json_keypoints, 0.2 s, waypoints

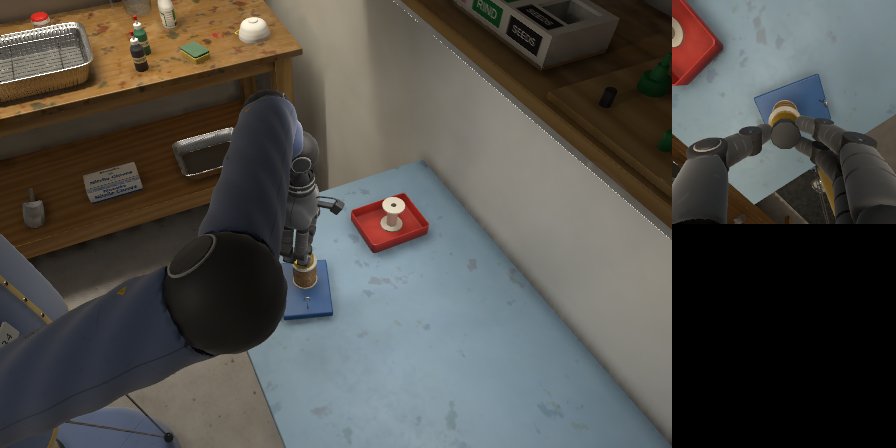R 693 132 137, 0 0 -100, -48 -88 0, 28, tips 0 -26 176, 15 24 177, -15 25 177. Base. Camera 612 -594 1017, 14 66 -74, 98 -20 1
{"arm": {"points": [692.8, 131.6, 256.8, 704.8, 152.9, 136.9, 681.9, 110.7, 136.7], "thumb": [0.0, -26.0, 175.7], "index": [15.2, 24.0, 177.3], "middle": [-15.2, 25.1, 177.3]}, "base": [0.0, 0.0, 0.000]}

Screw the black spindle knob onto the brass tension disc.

{"arm": {"points": [694.0, 130.8, 254.7, 708.1, 140.7, 134.8, 681.1, 121.2, 134.6], "thumb": [0.0, -2.0, 166.1], "index": [15.2, 5.5, 170.7], "middle": [-15.2, 5.5, 170.7]}}
